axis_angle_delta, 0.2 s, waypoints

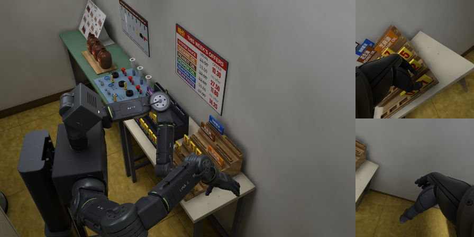R 528 -228 406, 0 0 -100, 100 0 0, 81, tips 13 -10 103, 18 89 104, 3 90 105, -11 90 102, -24 88 86. L 458 39 85, 0 0 -100, -94 -34 -1, 10, tips 13 -23 104, 13 -55 105, 5 -36 62, -8 -34 55, -18 -33 50. Base. Camera 251 -849 1344, 14 73 -67, 98 -19 0

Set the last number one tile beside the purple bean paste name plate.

right position: 0.0 0.0 0.0
left position: 0.0 0.1 -0.1; rotation: -0.76 -0.05 -0.65 0.1; gripper: 1.0; thumb: 0.0 0.1 0.0; index: 0.0 0.0 0.0; middle: 0.0 -0.1 0.0; ring: 0.0 0.0 -0.1; little: 0.0 0.0 0.0
base: 0.0 0.0 0.0
